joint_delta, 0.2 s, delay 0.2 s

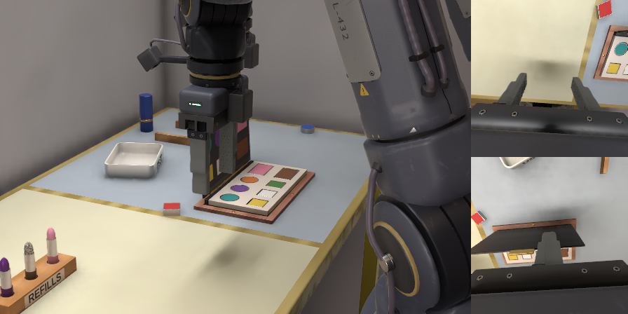R joints -15 34 -12 81 -14 67 3, 532 -199 918, 1 0 -100, 13 -99 0, 0. L joints -36 26 -8 104 -16 60 46, 398 57 917, 0 0 -100, 14 -99 0, 70. Torso joints 420. Camera -68 796 1259, 48 -81 -34, -86 -51 2

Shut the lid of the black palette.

R489413488675476415524501 L500501500499500500500500
